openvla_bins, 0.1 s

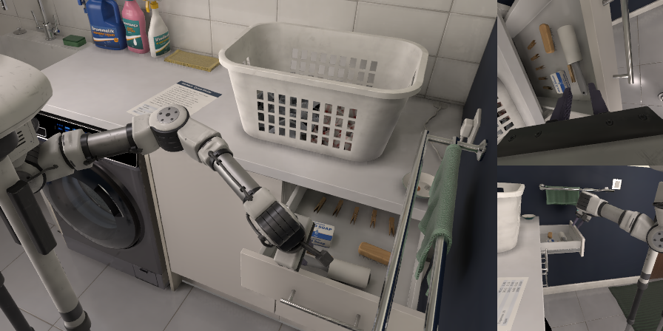R 132 205 962, 34 43 84, -38 88 -29, 32. Camera 906, 0 -79 -62

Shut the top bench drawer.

124 137 118 138 135 122 74
